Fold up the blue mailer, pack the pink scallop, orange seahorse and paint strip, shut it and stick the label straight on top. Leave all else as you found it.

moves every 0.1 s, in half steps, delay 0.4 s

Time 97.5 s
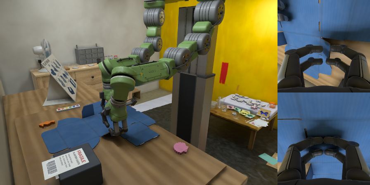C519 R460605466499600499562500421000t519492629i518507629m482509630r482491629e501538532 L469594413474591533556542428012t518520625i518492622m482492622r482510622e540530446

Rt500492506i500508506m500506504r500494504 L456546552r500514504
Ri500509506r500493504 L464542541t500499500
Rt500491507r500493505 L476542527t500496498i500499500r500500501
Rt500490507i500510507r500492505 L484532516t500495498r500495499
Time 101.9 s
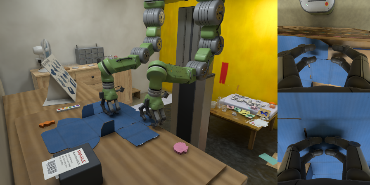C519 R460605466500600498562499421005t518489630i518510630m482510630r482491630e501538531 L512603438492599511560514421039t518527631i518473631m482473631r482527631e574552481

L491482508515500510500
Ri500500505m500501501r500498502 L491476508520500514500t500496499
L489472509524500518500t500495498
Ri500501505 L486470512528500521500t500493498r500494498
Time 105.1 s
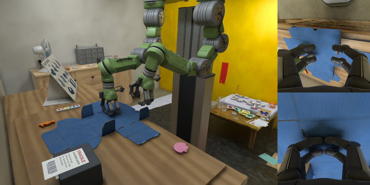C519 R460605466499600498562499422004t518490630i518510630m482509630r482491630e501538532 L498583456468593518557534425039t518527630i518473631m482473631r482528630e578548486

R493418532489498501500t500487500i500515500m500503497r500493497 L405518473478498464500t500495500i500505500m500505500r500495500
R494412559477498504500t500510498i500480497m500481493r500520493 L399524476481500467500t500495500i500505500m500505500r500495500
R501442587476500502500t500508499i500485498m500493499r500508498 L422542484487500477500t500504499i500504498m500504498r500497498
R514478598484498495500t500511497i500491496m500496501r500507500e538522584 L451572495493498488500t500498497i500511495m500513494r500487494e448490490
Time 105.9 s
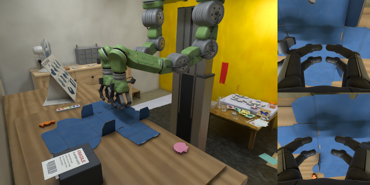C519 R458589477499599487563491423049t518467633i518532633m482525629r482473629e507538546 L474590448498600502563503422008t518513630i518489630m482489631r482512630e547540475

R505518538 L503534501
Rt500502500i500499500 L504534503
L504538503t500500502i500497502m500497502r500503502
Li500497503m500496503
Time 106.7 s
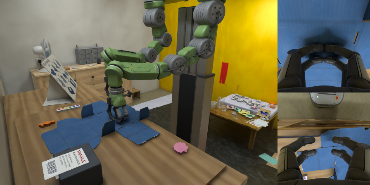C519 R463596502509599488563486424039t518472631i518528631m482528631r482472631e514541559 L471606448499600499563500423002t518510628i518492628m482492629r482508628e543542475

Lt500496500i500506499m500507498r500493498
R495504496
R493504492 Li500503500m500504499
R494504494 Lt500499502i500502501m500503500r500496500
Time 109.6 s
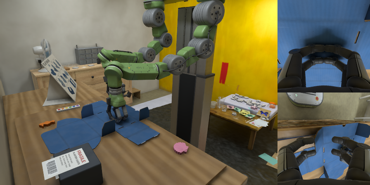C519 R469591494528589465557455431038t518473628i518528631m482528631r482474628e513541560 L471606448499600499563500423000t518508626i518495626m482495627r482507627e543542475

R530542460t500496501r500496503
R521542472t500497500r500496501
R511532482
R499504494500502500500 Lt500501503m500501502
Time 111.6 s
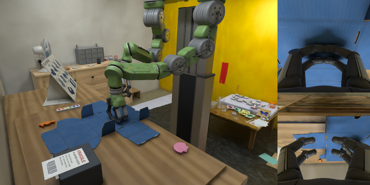C519 R468584492471593475564499423039t518473631i518528631m482528631r482472631e526544570 L471606448498600499563500423000t518507626i518495626m482494627r482507627e543542475

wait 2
R496504497i500499500m500499500
R496516497t500505500i500495500m500495500r500505500
R498530497
R499538498i500495500m500495500r500505500
R498536497t500502500i500495500m500495500r500505500
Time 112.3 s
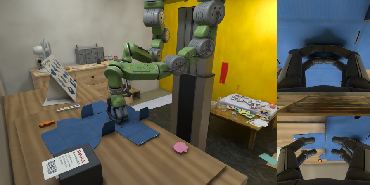C519 R469584492471593475564499423039t518473631i518527631m482528631r482472631e526544570 L471606448498600499563500423000t518507626i518495626m482494627r482507627e543542475

R498524497t500502500i500495500m500495500r500505500
R498510497t500502500i500495500m500495500r500505500
R500504496t500503500i500495500m500495500r500505500
R500502496t500504500i500495500m500495500r500505500
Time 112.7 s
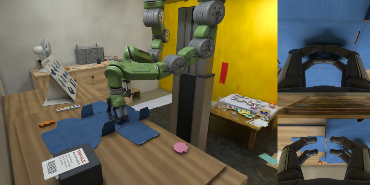C519 R469590492472593476564499423029t518477631i518522631m482523631r482477630e526545571 L471606448498600499563500423000t518507626i518495626m482494627r482507627e543542475

R502502495t500504500i500495500m500495500r500505500
R502502495t500504500i500495500m500495500r500505500
R499502494t500504500i500495500m500495500r500505500
R499502494t500504500i500495500m500495500r500505500
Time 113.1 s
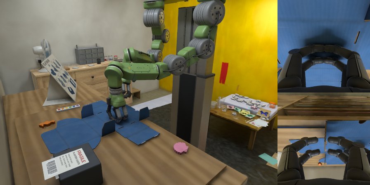C519 R469592491471593475564499423020t518480631i518517631m482517631r482483630e526546571 L471606448498600499563500423000t518507626i518495626m482494627r482507627e543542475

Rt500504500i500494500m500495500r500505500
R500502496t500505500i500494500m500495500r500505500
Rt500505500m500495500r500505500
Rt500505500i500500499r500500499
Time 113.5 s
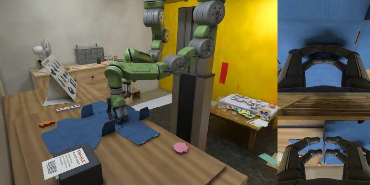C519 R469592491471593475564499423010t518485631i518511631m482511631r482489631e526546571 L471606448498600499563500423000t518507626i518495626m482494627r482507627e543542475

Rt500505499r500500499
Rt500503497i500493495m500495496r500507496
R495502496502500499500t500509493i500482489m500485489r500516490
R488496491504500495500t500514488i500475481m500477481r500524482
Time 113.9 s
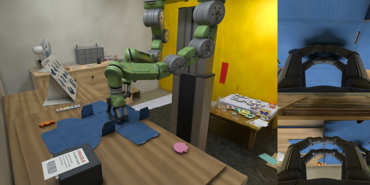C519 R470592490471593475564499423001t518491631i518507632m482506631r482492632e526546571 L471606448498600499563500423000t518507626i518495626m482494627r482507627e543542475

R479490484508500491500t500515488i500474480m500475479r500526480
R470484476512500489500
R463482471511500487500
R460482465509500488500i500475481m500474477r500525479
R460482461508502489500t500515489
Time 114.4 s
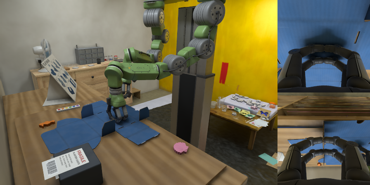C519 R469591490473593476564499423000t518493630i518507630m482506631r482492631e525546569 L471606448498600499563500423000t518507626i518495626m482494627r482507627e543542475

R461486460505502493500 Lm500500501r500498501
R461492460503504494500i500477482m500473475 Lr500499502
R464506465505504493500m500476481r500522482 Lm500499502
R465516467507502492500 Lt500502503
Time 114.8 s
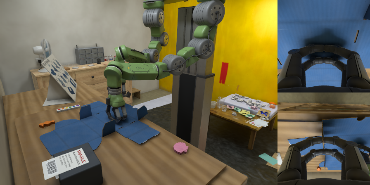C519 R464590486482597485565500424000t519491630i518506630m482507632r482493632e518542558 L470606448498600499564501423000t518507626i518494626m482495627r482507627e543542475

R466526469507502492500
R471534473505502493500 Li500499503
R477538476504502495500
R484536484504502495500
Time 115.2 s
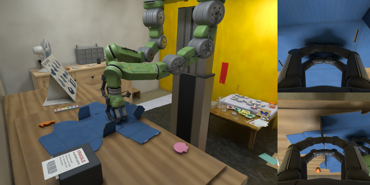C519 R457588480488599490564500423000t519491630i518505631m482505630r482495630e509538547 L470606448498600499564501423000t518507626i518494626m482494627r482507627e543542475

R491524489
hold
R502512499
hold
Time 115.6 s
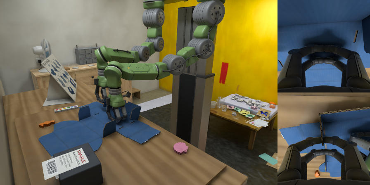C519 R450592475494600494564500424000t518491629i518505631m482505630r482495630e501536538 L470606448498600499564501423000t518507626i518494626m482494627r482507627e543542475

R502510499t500512494i500481487m500481487r500518487
R500510496501500502500t500504498i500493496m500493496r500507496
R497508495501496502500t500499500i500500501m500499500r500500501
R493506492498494501500t500498500i500501500m500501500r500499500
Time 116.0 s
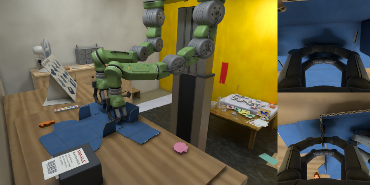C519 R449594474495600495564499423000t518491629i518505631m482505630r482495630e499535536 L470606448498600499564501423000t518507626i518494626m482494627r482507627e543542475

R490502494498492501500t500498500i500502500m500501499r500499500
R489498492498492501500t500498500i500503500m500502499r500498499
R488496491498494501500t500495500i500507499m500506499r500494499
R483498487t500488503i500513500m500513500r500487500
R475500480499498503500t500489501i500514500m500513500r500486500
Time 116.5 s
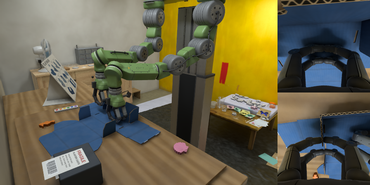C519 R448594473495600496566500425000t518490629i518506631m482507632r482494631e499535536 L470606448498600499564501423000t518507626i518494626m482494627r482507627e543542475

R461502467t500494501i500510500m500510500
R449502458499500503500r500495500
R438502448497500502500
R434502441494500506500
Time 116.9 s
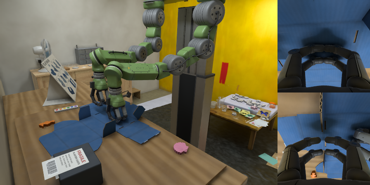C519 R446594471495600494569499428012t518484630i518512631m482512631r482488630e497535534 L470606448498600499564501423000t518507626i518494626m482494627r482507627e543542475

R431500435492500507500
R434500436493500508500
R448500449
R467500466496500505500
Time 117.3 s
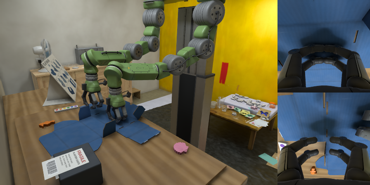C519 R436594463494600494570500428028t519478631i518522631m482522631r482478630e489530526 L470606448498600499564501423000t518507626i518494626m482494627r482507627e543542475

R483500482
hold
hold
hold
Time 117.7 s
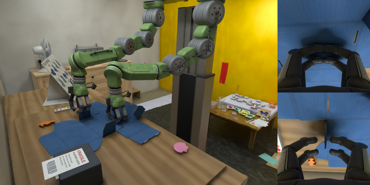C519 R423594451490599490570500428028t519478631i518522631m482522631r482478630e479521515 L470606448498600499564501423000t518507626i518494626m482494627r482507627e543542475

R500502500
hold
R501502502
hold
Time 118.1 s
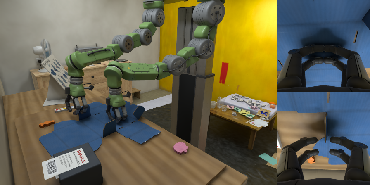C519 R421594449489599489570500428028t519478631i518522631m482522631r482478630e477518513 L470606448498600499564501423000t518507626i518494626m482494627r482507627e543542475

hold
hold
R503500496t500506500i500495500m500495500r500505500
R504500495
R504500495i500495500m500495500
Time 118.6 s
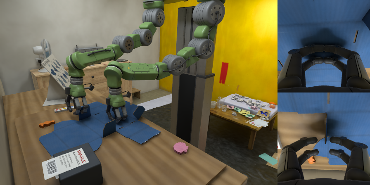C519 R421595450489599489570500428028t519478631i518522631m482522631r482478630e477519514 L470606448498600499564501423000t518507626i518494626m482494627r482507627e543542475

R503500496t500503500i500495500m500495500r500505500
Ri500495500m500495500r500505500
R502500499t500502500i500495500m500495500
R502500499t500503500i500495500m500495500r500505500
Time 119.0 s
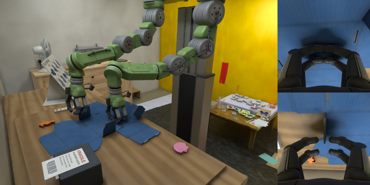C519 R422595449489599489570500428021t519482631i518519631m482519631r482481630e478519513 L470606448498600499564501423000t518507626i518494626m482494627r482507627e543542475

Rt500504500i500495500m500495500r500505500
R501502497t500504500i500495500m500495500r500505500
R503502496t500504500i500495500m500495500r500505500
Rt500504500i500495500m500495500r500505500
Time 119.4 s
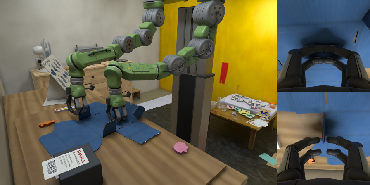C519 R422594449489599489570500428012t519485631i518514631m482514631r482486630e478519513 L470606448498600499564501423000t518507626i518494626m482494627r482507627e543542475

Rt500504500i500496500m500496500r500504500
Rt500502498i500495497m500495497r500504497
Rt500508493i500486489m500486490r500513490
R501500502t500514488i500478481m500479482r500521482
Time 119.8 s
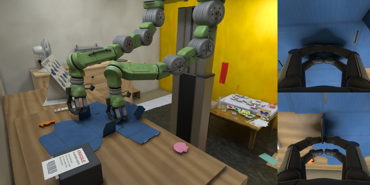C519 R422595448489599489570500428002t519490631i518508631m482508631r482492630e478519513 L470606448498600499564501423000t518507626i518494626m482494627r482507627e543542475

R507492508496500505500t500515488i500477481m500478481r500522482e501500502 Le504526503
R513482515493500508500t500516489i500476481m500477482r500523483e532548537 Le505524502
R522476522488500511500
R528474530487500514500
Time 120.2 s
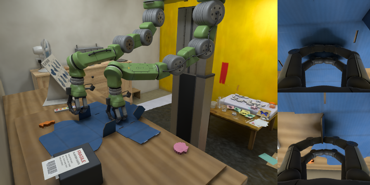C519 R423595448489599489570500428000t519492630i518506630m482505630r482494629e478519513 L470606448498600499564501423000t518507626i518494626m482494627r482507627e543542475

R533478534485500518500i500475480
R534482536483500519500
R537490537480500521500
R537496537479500523500
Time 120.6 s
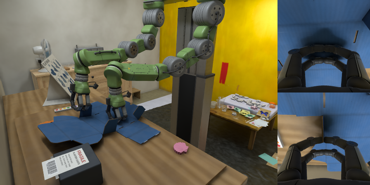C519 R425591451483597482570499428000t519493630i518506631m482505629r482495629e484527519 L470606448498600500563501423000t518507626i518494626m482494627r482507627e544544475

R538504538477498524500
R538512538477500524500
R537520537477500524500
R533526534479500523500
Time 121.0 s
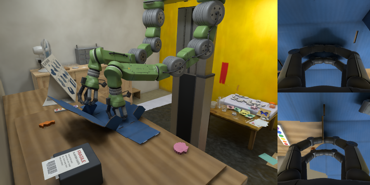C519 R432587457469590469569499428000t519493631i518506631m482505629r482495629e497539534 L470606448498600500563501423000t518507626i518494626m482494627r482506627e543544475

R527530528485500518500
R519530521
R509524511499500503500
R503516505
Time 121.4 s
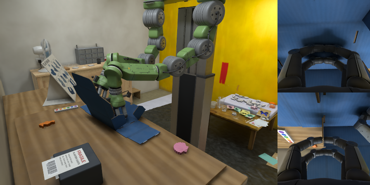C519 R439587464454576454570499428000t519493631i518506631m482505629r482495629e511550551 L470606448498600499563501423000t518507626i518494626m482494627r482506627e543544475

hold
hold
hold
L511514503503498496500t500504504i500497504m500498503r500502503
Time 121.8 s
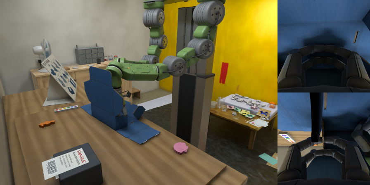C519 R442590467449570450570500429000t519493631i518506631m482505629r482495629e518554559 L470606448498600499563501423000t518507626i518494626m482493627r482506627e543544475

L510490501503496496500t500514507i500487507m500488506r500513506
L507450501500492500500t500524508i500475508m500476508r500524508
L506408499499490507500t500524506i500474506m500474506r500527506
L520390495498486522500
L542398490498480533500
Re500500500 L561426477502462536500i500496500m500496500e589524516
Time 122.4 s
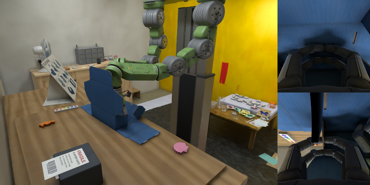C519 R442590467449570450570500429000t519493630i518506630m482505629r482495629e518554560 L471605448500600500564500423003t518511629i518491629m482491629r482509629e543544475

L566452463508444530500t500501500r500501500
L568472454512434525500
L567476455514432524500
L562484458521434520500
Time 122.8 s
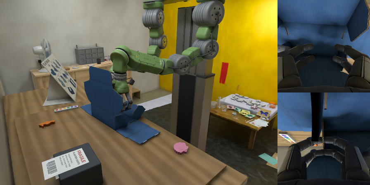C519 R442590467450571450570500429000t519493630i518506630m482505629r482495629e519554560 L475586447486599498571509430052t518534635i518467635m482467635r482534635e553542477

L553492463531438515500
L538504469543446508500
L528514477552452503500
L523520480558458502500
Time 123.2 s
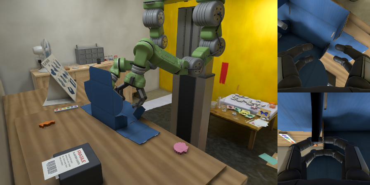C519 R442590467449571450570500429000t519493630i518506630m482505629r482495629e518554560 L488578438467594495590529467054t518535635i518465635m482465635r482535635e569546480

L521522481560460501500
L521522481560460501500
L521522481560460501500
L521522481561460502500
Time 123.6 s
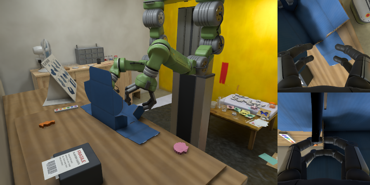C519 R442590467449570450570500429000t519493630i518506630m482505629r482495629e518554560 L496578432461592508592538514054t518535635i518465635m482465635r482535635e573544478

L521522484557462503500
L516518488545468502500
L512512493532478500500
L506506499516488500500
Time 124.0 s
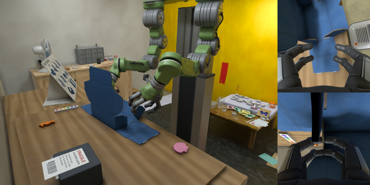C519 R442590467449571450570500429000t519493630i518506630m482505629r482495629e518554560 L500583428455583534582523553054t518535635i518465635m482465635r482535635e572540470

L503502501
L499500503500500500500
hold
hold
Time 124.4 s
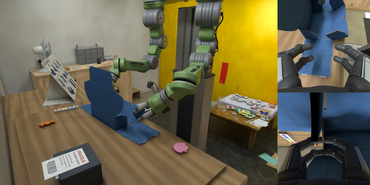C519 R442590467449571450570500429000t519493630i518506630m482505629r482495629e518554560 L503586426445568548567502574054t518535635i518465635m482465635r482535635e572538464

hold
hold
L502500503
L503498505
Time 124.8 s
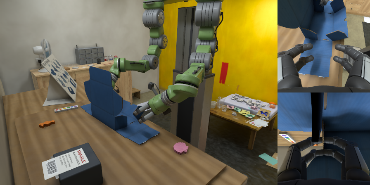C519 R442590467449571450570500428000t519493630i518506630m482505629r482495629e518554560 L503586425444567549566500575054t518535635i518465635m482465635r482535635e573538464

L503498505
hold
hold
hold
Lt500504502i500496502m500496502r500504502
